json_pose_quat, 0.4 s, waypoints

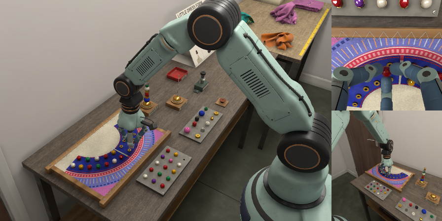R 469 -141 875, -2 0 -100, 77 63 -1, 13, tips 0 -15 144, 12 7 145, -13 7 145. Base. Camera 244 612 1646, 11 -77 -62, -98 -18 5
{"arm": {"position": [0.469, -0.141, 0.875], "rotation": [0.008, -0.429, -0.903, 0.004], "gripper": 0.013, "thumb": [0.000, -0.015, 0.144], "index": [0.012, 0.007, 0.145], "middle": [-0.013, 0.007, 0.145]}, "base": [0.000, 0.000, 0.000]}

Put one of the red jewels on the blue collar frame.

{"arm": {"position": [0.481, -0.140, 0.869], "rotation": [0.007, -0.452, -0.892, 0.004], "gripper": 0.000, "thumb": [0.000, -0.013, 0.143], "index": [0.008, 0.006, 0.143], "middle": [-0.009, 0.006, 0.143]}, "base": [-0.001, 0.000, 0.000]}
